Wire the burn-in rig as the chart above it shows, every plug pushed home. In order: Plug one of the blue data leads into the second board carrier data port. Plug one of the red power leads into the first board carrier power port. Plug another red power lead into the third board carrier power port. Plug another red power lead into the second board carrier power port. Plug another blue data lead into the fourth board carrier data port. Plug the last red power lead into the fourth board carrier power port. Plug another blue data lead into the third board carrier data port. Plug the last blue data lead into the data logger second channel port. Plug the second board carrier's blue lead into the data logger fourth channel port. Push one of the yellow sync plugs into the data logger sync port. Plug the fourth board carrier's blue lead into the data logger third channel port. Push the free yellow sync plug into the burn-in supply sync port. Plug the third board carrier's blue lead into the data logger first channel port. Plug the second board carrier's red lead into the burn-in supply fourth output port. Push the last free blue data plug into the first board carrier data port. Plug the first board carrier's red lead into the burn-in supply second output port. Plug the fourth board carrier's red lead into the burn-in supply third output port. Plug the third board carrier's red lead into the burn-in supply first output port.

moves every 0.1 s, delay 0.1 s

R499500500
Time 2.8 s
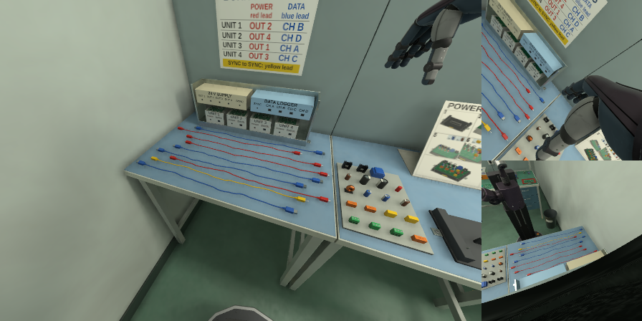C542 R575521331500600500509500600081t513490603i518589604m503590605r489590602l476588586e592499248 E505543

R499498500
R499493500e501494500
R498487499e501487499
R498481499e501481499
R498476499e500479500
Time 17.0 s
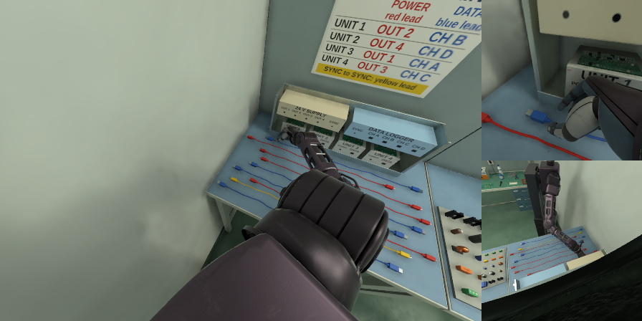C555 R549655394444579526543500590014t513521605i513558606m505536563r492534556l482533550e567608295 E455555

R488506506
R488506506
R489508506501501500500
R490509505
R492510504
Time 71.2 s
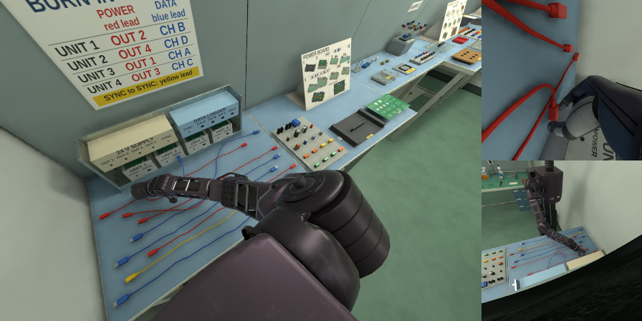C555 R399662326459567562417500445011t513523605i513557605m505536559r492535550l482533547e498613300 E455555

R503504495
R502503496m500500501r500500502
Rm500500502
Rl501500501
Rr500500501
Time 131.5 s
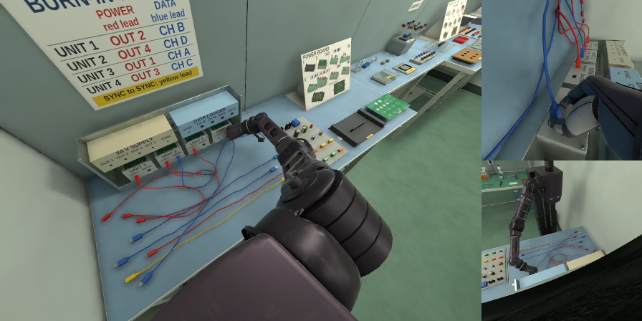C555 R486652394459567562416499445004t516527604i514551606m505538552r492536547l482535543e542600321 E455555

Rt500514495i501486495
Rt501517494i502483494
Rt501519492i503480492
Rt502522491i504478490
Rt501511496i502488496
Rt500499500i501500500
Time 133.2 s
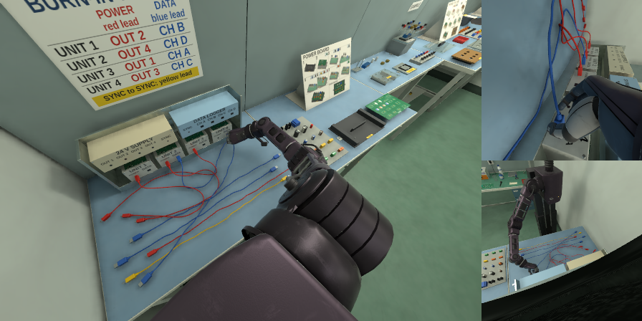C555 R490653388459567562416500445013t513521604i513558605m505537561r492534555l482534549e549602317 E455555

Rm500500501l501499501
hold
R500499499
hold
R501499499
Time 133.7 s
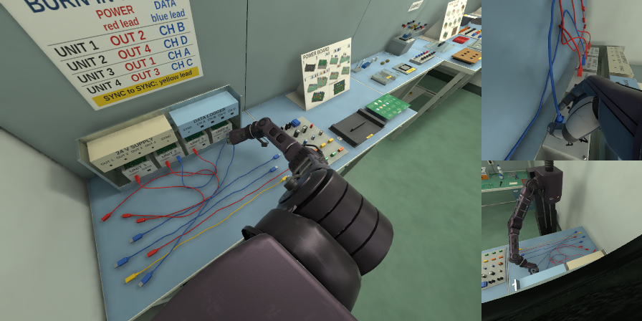C555 R490653388459567562417500445013t513521604i513557605m505537562r492534556l482533550e550602316 E455555

hold
hold
hold
R498497499t499504500i500496500e503497502
R497496498
Ri500496500
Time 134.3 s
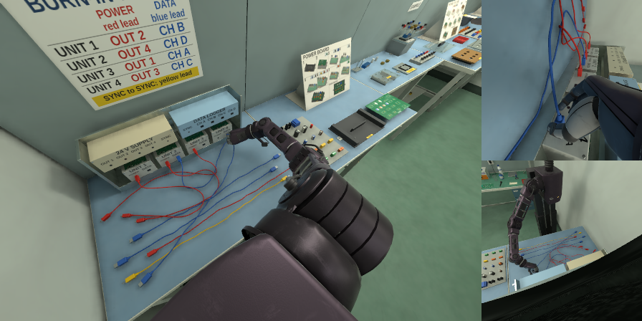C555 R490652388459567562417500445011t513523604i513556605m505537562r492534556l482533550e551601317 E455555

Rt500503500i500495500
Rt500503500
Rt500503500i500495500
Rt500503500i501495500
Rt500503500i501495500
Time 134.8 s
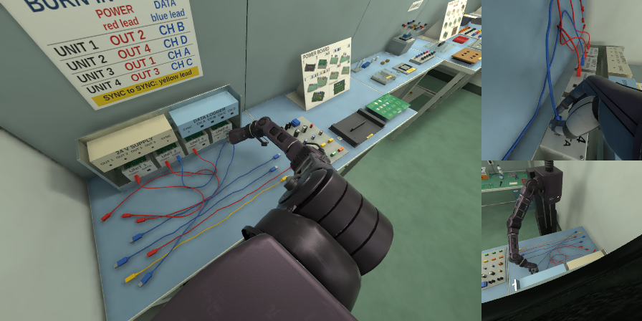C555 R490652388459567562417500445004t513527604i513550605m505537562r492534556l482533550e551601317 E455555

Rt500503500i501495500
R499499500t500498500i501495499
R500499501t500503499
R501498502t501510497i501490496m500500498r500500498l500500499
R499498504t502518493i502486493m500500497l500500498
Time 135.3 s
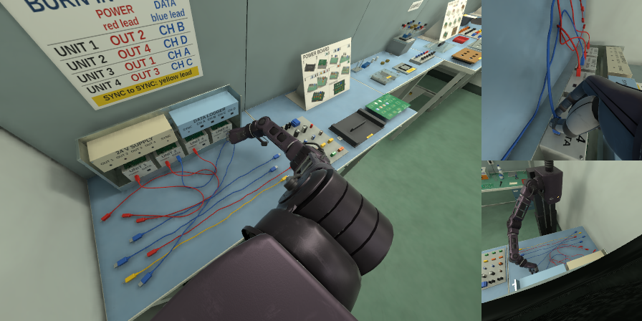C555 R490651388459567562417500445000t513528604i514545605m505537562r492534556l482533550e551601317 E455555

R497499505t502517494i503483492r500500497
R496499506m500500497l501500498
R495499508t501516494m500500497r500500498l501500498
R494499510r500500498
R493499512m500500497r500500498l500500498
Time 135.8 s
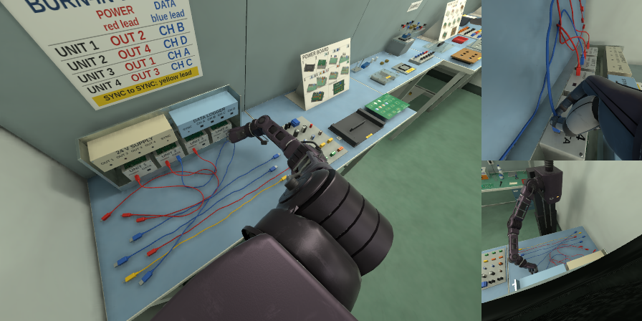C555 R489651390459567561417500444000t514531604i514545605m505537558r492533553l483533547e548601320 E455555

R493499513
R492500512m500500498r500500498l500500498
R494500512m500500498r500500498
hold
R496500509
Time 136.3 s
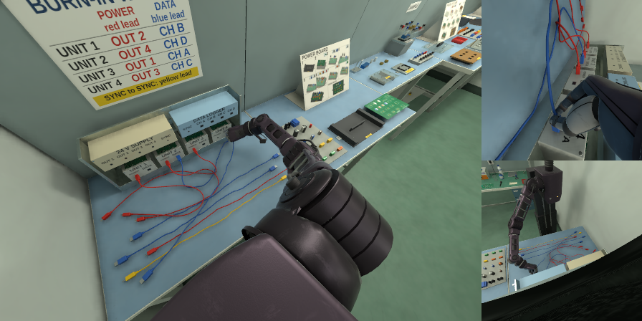C555 R488651392459568561417500444000t514531604i514546605m505537555r492533549l482533544e544600322 E455555

R497500506m500501498r500501499l500501499
R499501502
R501500499
R501500499
Rr499501499l500501499
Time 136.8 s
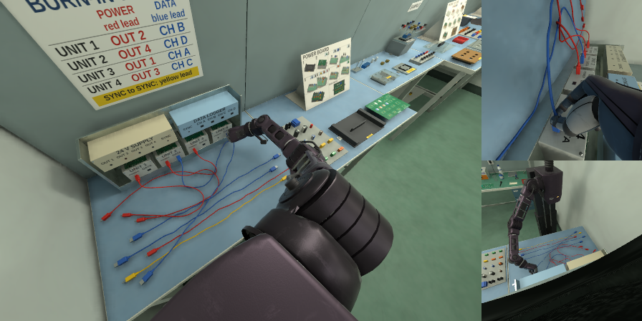C555 R490651389459567562417500445000t513532604i514546605m505538553r492534548l482534543e549601318 E455555

hold
hold
Rt501513495i503484493m500500501l500500501
R501499498t500503498i501495497m500498503r500499502l501499503
R504496494t500492501i500508500m500499507r500499504l501498506
R508492488500501500500t500489501i499513500m500499505l500499504
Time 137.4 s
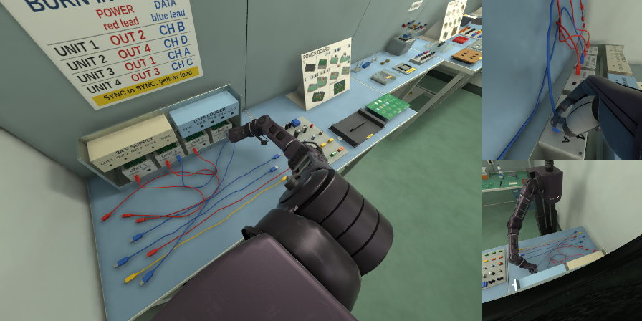C555 R490651388459567562417500445000t513531603i514547605m505536556r491534549l482534545e551601317 E455555

R514488482500505499500t500488501i499514500r500500503
R517487481499510498500i499508500m500500502l500500501
R515490486498514498500t500497500r500500502l500500501
R511494494498517498500i500499500m500500502l500500501e525483496
R508497499498518498500m500500502r500500502l500500501e518480502
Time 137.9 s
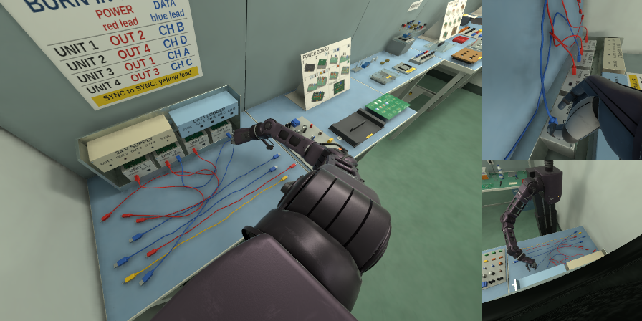C555 R497646382472569567408501460016t513519604i513560605m506536560r491534553l482533548e565597312 E455555

R508498501498519498500r500500502
R508499501498519499500m500500502l501500501
R507498500497518499500
R508498499497518499500r500500501
R511499499497519498500l500499501
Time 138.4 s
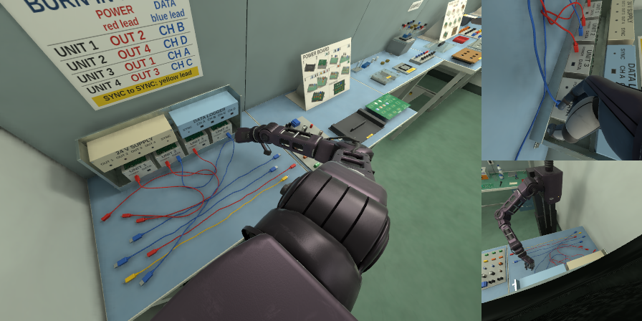C555 R503645383497572569400503492015t513520604i513559605m506536562r491534555l482533549e572590312 E455555

R515499499497520498500e494529477
R517498499497520498500
R519499497497519498500
R521499495497519498500
R524500492496519498500
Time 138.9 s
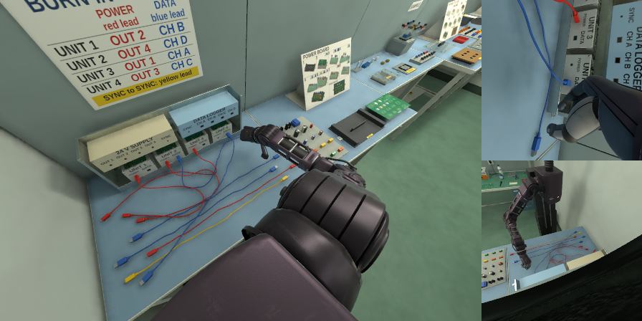C555 R514645381525576559405507530015t513520604i513558605m506536562r491534556l482532550e569604300 E455555

R526500489497519498500
R530501485498519498500
R535502481500519499500
R538504475503518499500
R541505470505517498500
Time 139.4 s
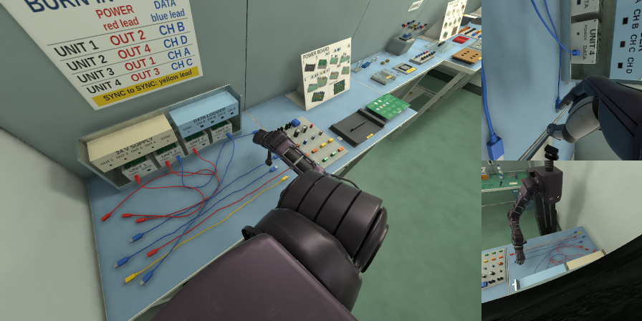C555 R530645374543577547419509558015t513520604i513558605m506536562r491534556l482532550e570609290 E455555

R540506468507515497500
R540507467509513497500
R539509467509512497500
R537512470508511497500
R527516484506507498500
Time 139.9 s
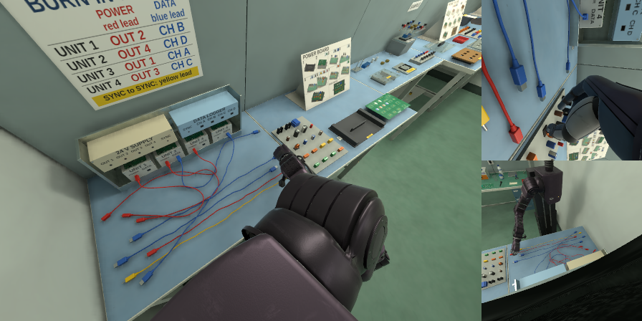C555 R555650356558568544439501579015t513520604i513558605m506536562r491534556l482532550e571613258 E455555

R517519497503503499500
R508513503
hold
hold
hold
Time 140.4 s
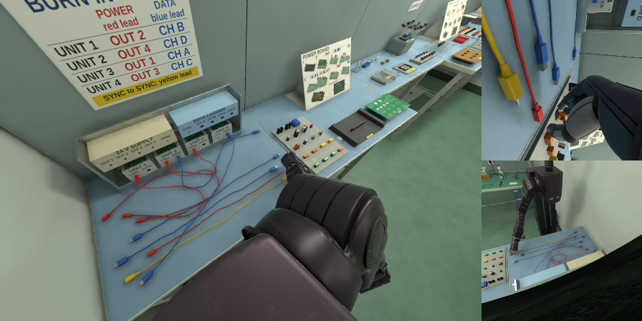C555 R560655355560567544441500581015t513520604i513558605m506536562r491534556l482532550e570614255 E455555

hold
hold
R498500501
R497500502
hold
hold
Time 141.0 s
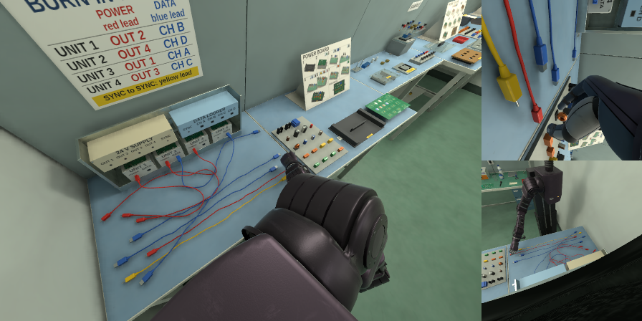C555 R559655355560567544441500581015t513520604i513558605m506536562r491534556l482532550e569614256 E455555

hold
R502508501500503500500
R505515502500506500500
R504517502500505500500
R501514501
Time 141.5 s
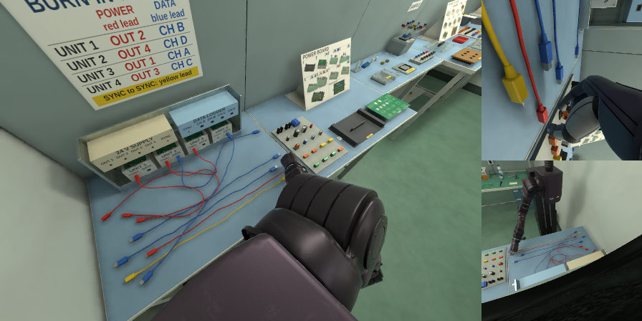C555 R561659356562567541445500584015t513520604i513558605m506536562r491534556l482532550e565617256 E455555

R500511500500501500500
R499507499
R499504499
hold
hold
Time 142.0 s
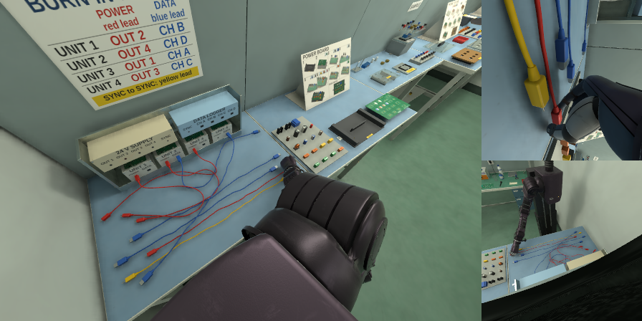C555 R562664356563567540446500584015t512520604i513558605m506536562r491534556l482532550e563618256 E455555

Rt500505500i500496500
hold
Ri500496500
Rt500504500i500496500
Rt500504500i500496500
Ri500496500
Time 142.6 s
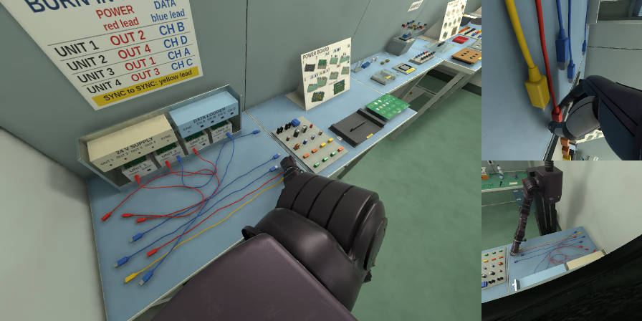C555 R562664356562567540446500584008t512524604i513554605m506536562r491534556l482532550e563618256 E455555

Rt500504500i500495500
Rt500504500i500495500
Rt501500500i500499500
Rt501505498i501495498m500500499r500500499l501500499
Rt501510497i502490496m500500497r500500497l501500498
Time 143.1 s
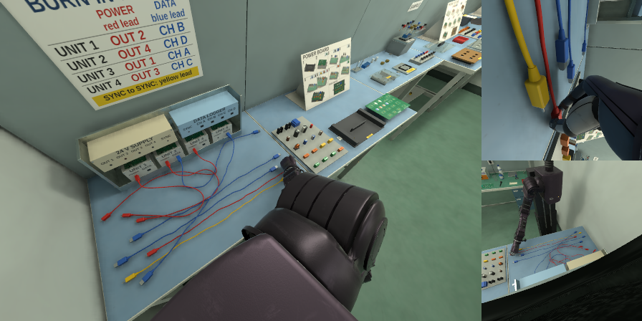C555 R562664356562567540446500584004t513527605i513551606m506536562r491534556l482532550e563618256 E455555

Rt501513495i502487495
R499499500t501513496m500500497l501500498
R498495499i502487495m500500497r500500498l501500498
R497490499t501508498i502492498r500500498
R494482499t501506498i501494498m500500497r500500498l500500498
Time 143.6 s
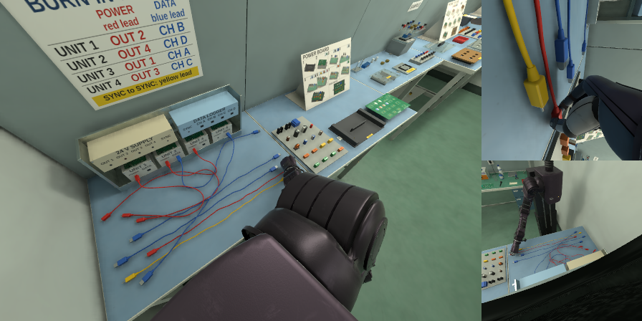C555 R561663356562567540446500584002t513529604i513549605m506537559r492534553l483533548e563618256 E455555

R490473500500499499500r500500498l500500498
R480466504499496499500m500500498r500500498
R469462510499493499500m500501498r500501498l500501499
R463463514499491499500
R460464515499490499500
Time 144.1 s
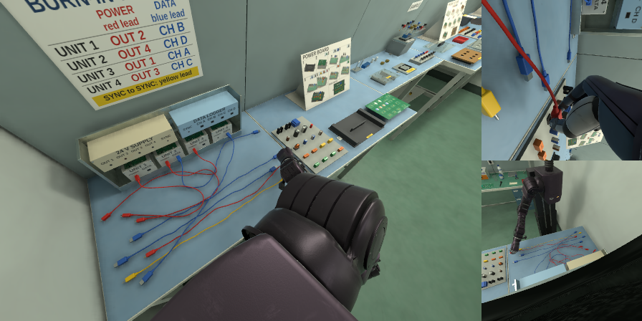C555 R553648358561567543442501581002t513528604i513550605m506537555r492534550l482533545e567616260 E455555

R458468515498488499500
R456472515498485499500
R457479514498483498500i501493498r500501499l500501499
R459485512498482497500
R461491510498481498500t501509498i501492498
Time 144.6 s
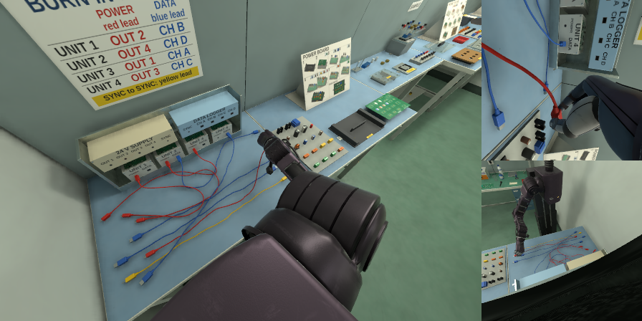C555 R529632367549567556422506562003t513528604i513550605m506538554r492535549l482534544e569613282 E455555

R463496509498481498500t501510497i502490497m500500499r500501499
R466500507498481498500t501512497i502489496l500501499
R470503506498481498500t501513496i502487495
R472505505499480497500t501514495i502486494m500500499r500501499
R474506504499480497500e501488519
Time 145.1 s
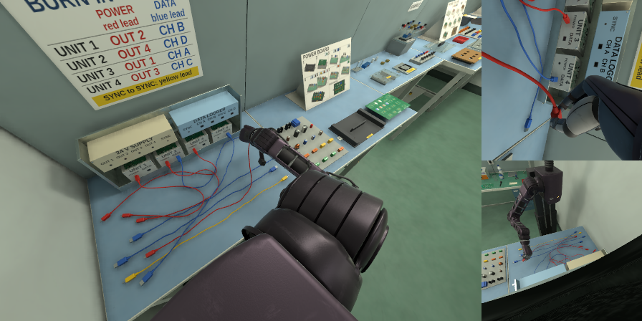C555 R510631371531567568406512531002t513529604i513549605m506538554r492536548l482535543e570606296 E455555

R477508503499481498500t502514495e501487518
R478510502499481498500
R480511501500481497500
R481512501500481497500
R483513501500481497500
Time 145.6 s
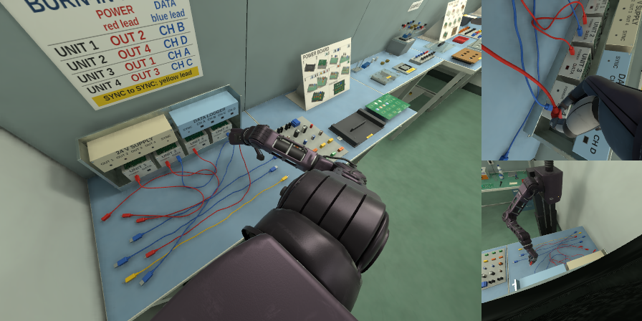C555 R498636373509566574402518496002t513529604i513549605m506538553r492537547l482535543e570599306 E455555

R484515500500481497500
R484515499499481497500
R484515500499481497500
R483516503500481497500e486492518
R482516507500482497500e479501515
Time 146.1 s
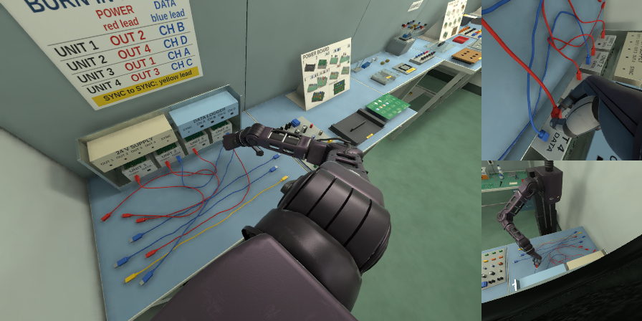C555 R488645374487567573410523462002t513529604i513549605m506538553r492537547l482535543e565591317 E455555

R481515513500486498500
R480513517500491499500
R484509516t502513496i502488496
R490505511t502514495i502487495
R495501505t502512496i502489496
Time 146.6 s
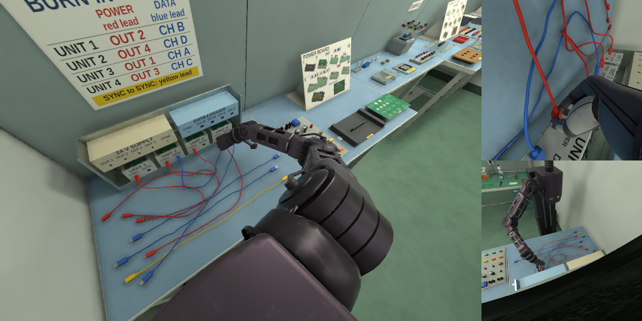C555 R480652381476567570419526448002t513529604i513549605m506538553r492537547l482535543e553596321 E455555

Rt501507498i501493498
Rt501505498i501494498
Rm500500501r500499501l500499501
hold
hold
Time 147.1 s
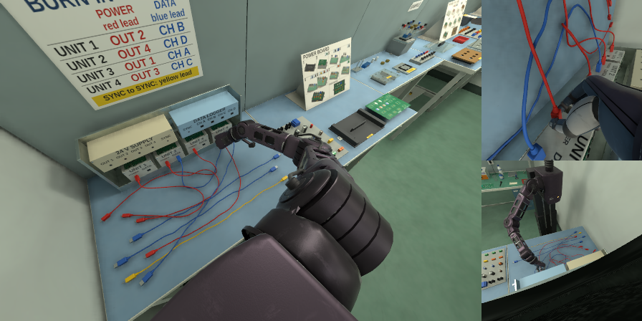C555 R479652383476567570419526448003t513528604i513550605m506538554r492536548l481535544e552596321 E455555

R500499498
R501499497
hold
hold
hold
R497499501499498499500
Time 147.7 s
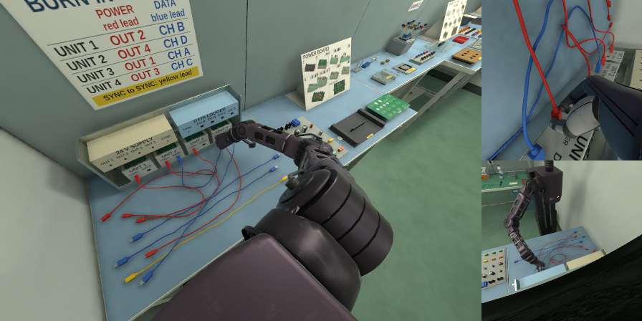C555 R479652382476567570419526448003t513528604i513550605m506538554r492536548l481535544e552596321 E455555

R495498502498497498500
R494497502
R497499502
R498499501
R498499501
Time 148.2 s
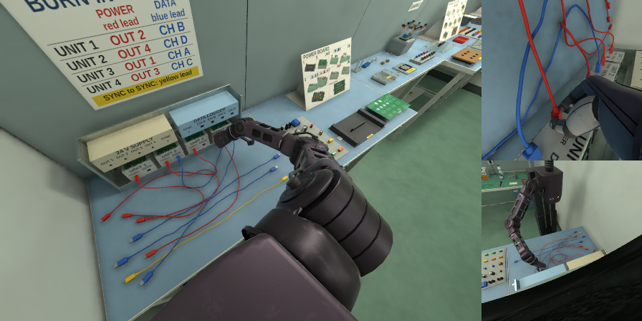C555 R477651384475569568421526445003t513528604i513550605m506538554r492536548l481535544e549596322 E455555

R498500501501501501500
R498500501503502502500
R498499501504501502500
R499499502504500502500
R499500502t500507498i501493498m500500501l501500500
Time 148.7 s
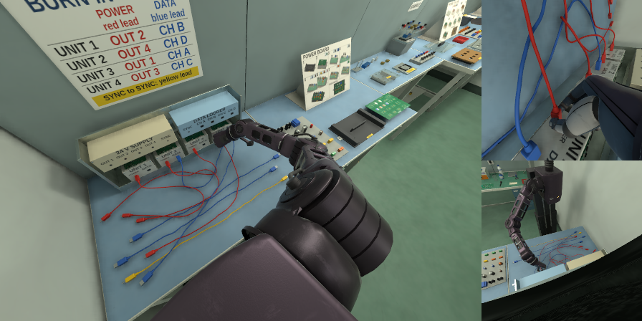C555 R477651385474565571419526447003t514528604i513550605m506538554r492536548l481535544e549597322 E455555

Rt499509498i501492498
Rt500510497i502490497m500500499r499500499
Rt500511497i502489496l500500499
Rt501515495i503484494
R498498502t502524490i504476488
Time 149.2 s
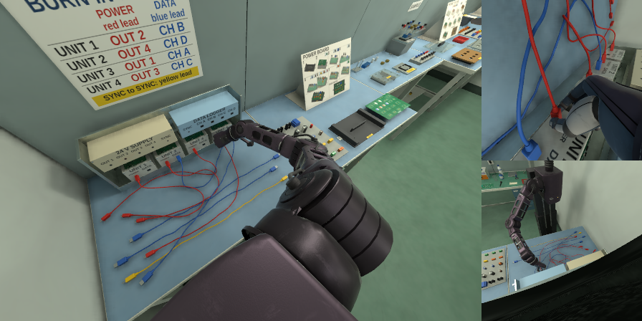C555 R477651385474565572419526447002t513529604i514549605m506538553r491535547l482535543e549597321 E455555

R498498503t502527487i504473485r500501500
R497498505
R496498507t503527487
R495499508l500501500
R495499509r500500499
